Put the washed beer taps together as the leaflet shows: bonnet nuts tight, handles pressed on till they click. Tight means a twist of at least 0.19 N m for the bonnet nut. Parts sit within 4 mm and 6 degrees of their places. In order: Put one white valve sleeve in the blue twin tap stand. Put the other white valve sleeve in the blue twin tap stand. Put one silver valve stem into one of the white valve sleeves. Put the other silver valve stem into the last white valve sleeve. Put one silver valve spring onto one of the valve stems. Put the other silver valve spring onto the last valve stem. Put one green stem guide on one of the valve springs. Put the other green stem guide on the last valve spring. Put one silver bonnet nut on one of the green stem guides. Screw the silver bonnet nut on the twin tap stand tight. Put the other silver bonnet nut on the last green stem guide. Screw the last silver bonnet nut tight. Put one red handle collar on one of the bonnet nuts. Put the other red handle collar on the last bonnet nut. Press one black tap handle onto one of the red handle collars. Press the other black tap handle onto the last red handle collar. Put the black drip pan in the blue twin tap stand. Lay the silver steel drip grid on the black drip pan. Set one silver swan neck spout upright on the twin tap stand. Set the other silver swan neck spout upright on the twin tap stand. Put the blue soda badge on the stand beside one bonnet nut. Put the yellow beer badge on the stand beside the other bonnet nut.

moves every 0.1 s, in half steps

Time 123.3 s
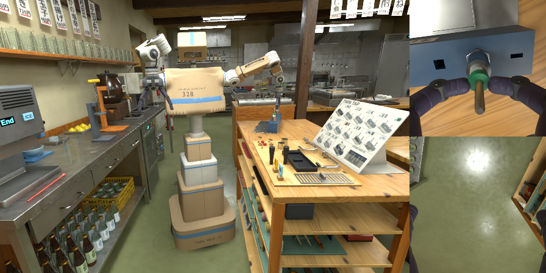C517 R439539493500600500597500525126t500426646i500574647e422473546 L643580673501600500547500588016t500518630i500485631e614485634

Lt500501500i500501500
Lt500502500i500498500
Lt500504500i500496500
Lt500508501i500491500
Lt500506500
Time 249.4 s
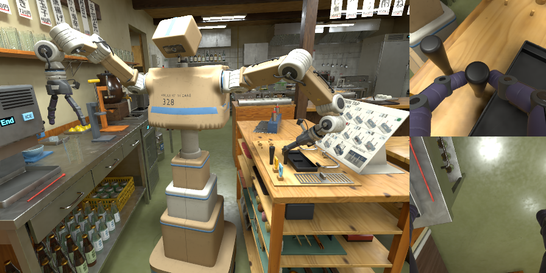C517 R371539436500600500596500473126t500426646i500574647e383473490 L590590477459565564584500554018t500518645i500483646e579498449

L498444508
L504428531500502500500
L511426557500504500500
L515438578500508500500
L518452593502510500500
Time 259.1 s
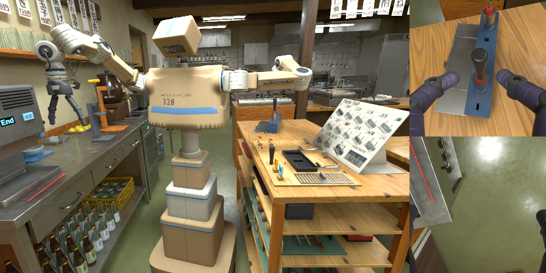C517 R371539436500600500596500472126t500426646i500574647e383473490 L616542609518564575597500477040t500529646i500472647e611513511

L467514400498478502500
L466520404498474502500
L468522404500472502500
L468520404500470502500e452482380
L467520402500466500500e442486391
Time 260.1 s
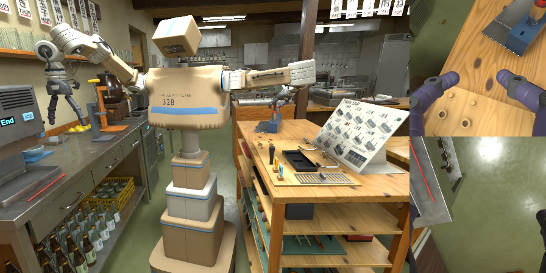C517 R371539436500600500596500473126t500426646i500574647e383473490 L598554553475564572594500533040t500529646i500472647e588505456

L470520406498462500500
L470520406500462502500
L470520404500462502500
L468520404498462502500
L468520404498464502500
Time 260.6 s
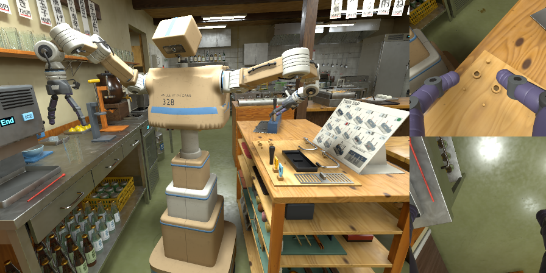C517 R371539436500600500596500473126t500426646i500574647e383473490 L590560526452565559578500563040t500529646i500472647e579496451

L468520404500464500500
L468520404500466500500
L467522402498468502500
L467522402498470502500
L466524404498474500500
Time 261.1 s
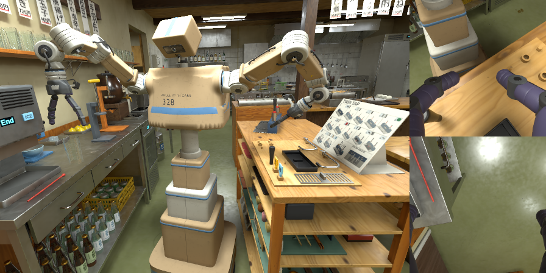C517 R371539436500600500596500472126t500426646i500574647e383473490 L581567499437564544557500582040t500529646i500472647e580483457

L468528406498478500500
L469534408498480500500
L474540425498484500500
L480542447498490500500
L489536473
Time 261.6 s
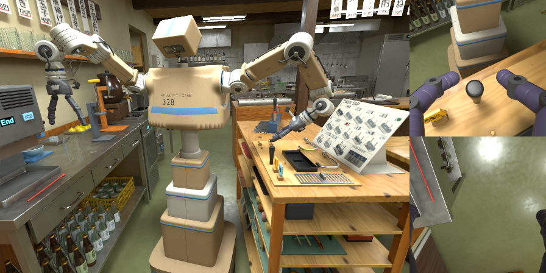C517 R371539436500600500596500473126t500426646i500574647e383473490 L574578479432564536546500589040t500529646i500472647e586482462

L495528493
L498514500
L500502502
hold
hold
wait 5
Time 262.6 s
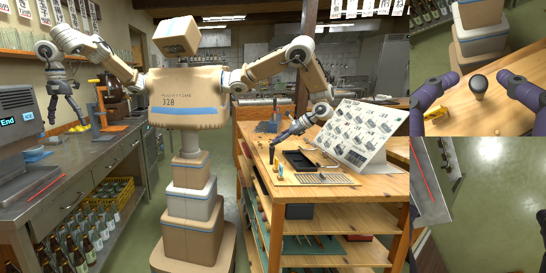C517 R371539436500600500596500473126t500426646i500574647e383473490 L574581478432564535546500589040t500529646i500472647e587485462

L497512504
L497526504
L497530504
L498528502
L498520502
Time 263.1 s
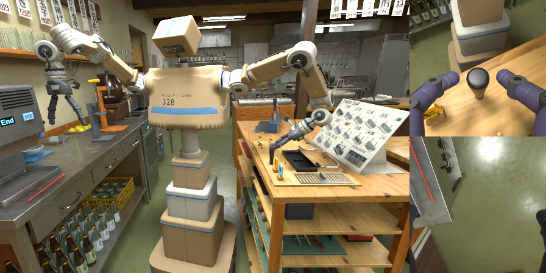C517 R371539436500600500596500473126t500426646i500574647e383473490 L574587478432564535546500589040t500529646i500472647e589490461

L499512504
L499506504
hold
hold
Lt500495500i500505500
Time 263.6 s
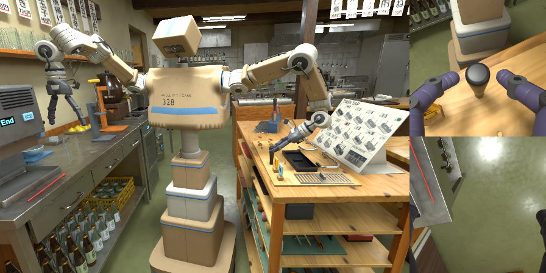C517 R371539436500600500596500472126t500426646i500574647e383473490 L574589478432564535546500589040t500528646i500472647e590492461

hold
Lt500495500i500505500
Lt500495500i500505500
Lt500496500i500505500
Lt500496500i500505500
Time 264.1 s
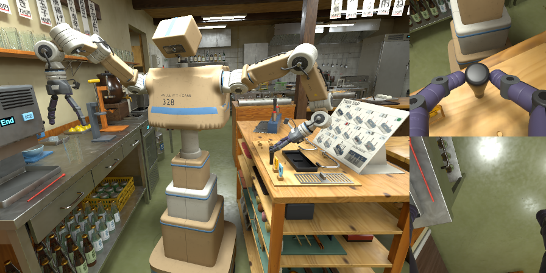C517 R371539436500600500596500473126t500426646i500574647e383473490 L574589478432564535546500589024t500520646i500480647e590492461

Lt500496500i500505500
Lt500497499i500505498
Lt500489496i500517494
Lt500482492i500527487
Lt500479490i500530485
Lt500479490i500530485
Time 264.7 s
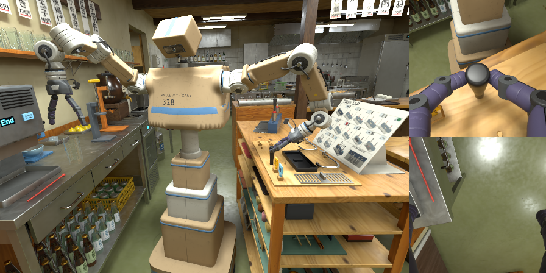C517 R371539436500600500596500473126t500426646i500574647e383473490 L574589478432564535546500589019t500518645i500483646e590492461

Lt500479491
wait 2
L500472502
L501446506
L510430522500502500500
L522422543500506500500
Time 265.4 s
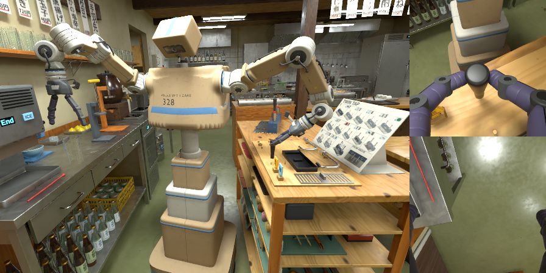C517 R371539436500600500596500473126t500426646i500574647e383473490 L575580480432565535546500589019t500518645i500483646e587485462

L535432562500510500500
L544446576500514502500
L547454581502520502500
L549460583502524500500
L549462583502526500500
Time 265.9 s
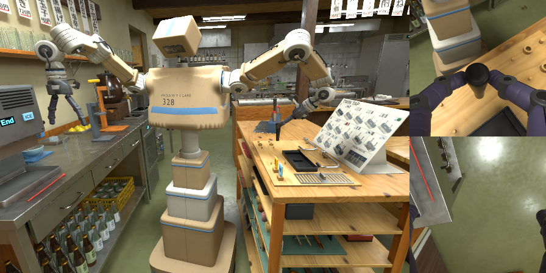C517 R371539436500600500596500472126t500426646i500574647e383473490 L588566500438565544559501581018t500518645i500483646e583482460

L547462583502526500500
L550462585502530500500
L550464585502532500500
L550462585502532500500
L548462585500532500500
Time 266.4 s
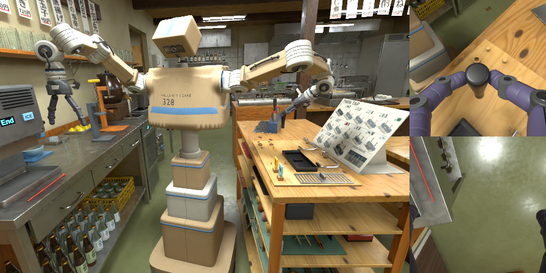C517 R371539436500600500596500473126t500426646i500574647e383473490 L601556522452565559578501563018t500518645i500483646e584491456

L548464585500534500500
L549464583502534498500
L549464583502532498500
L548464585500532498500
L550464587500532498500
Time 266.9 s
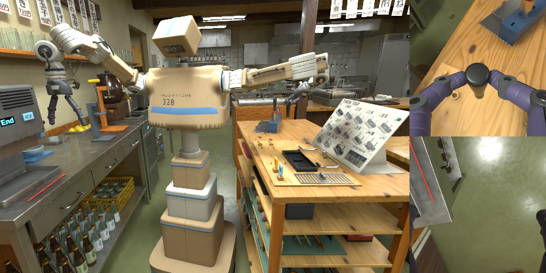C517 R371539436500600500596500473126t500426646i500574647e383473490 L616547545472565571593500537018t500518645i500483646e591500459

L548464585502528500500
L550462587502526500500
L550464585500526498500
L550464585500524498500
L549464583500520498500
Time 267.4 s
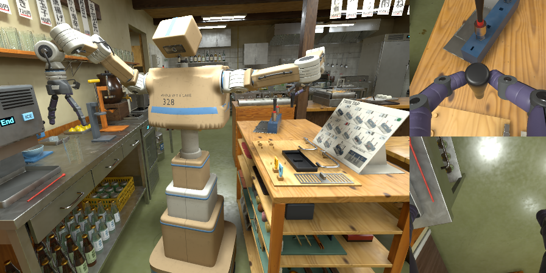C517 R371539436500600500596500473126t500426646i500574647e383473490 L630537568489564576599501514018t500518645i500483646e602502474

L542468574500514498500
L535476560500510498500e533530580
L526484544500508498500e526538573
L515490529e517530558
L505492517e507516534
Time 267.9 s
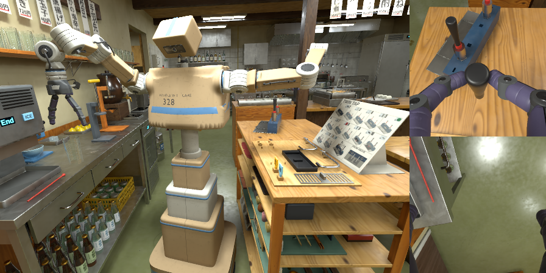C517 R371539436500600500596500472126t500426646i500574647e383473490 L638531582496564577600500505018t500518645i500483646e610509494

Le502504511
hold
hold
hold
hold
B498499500
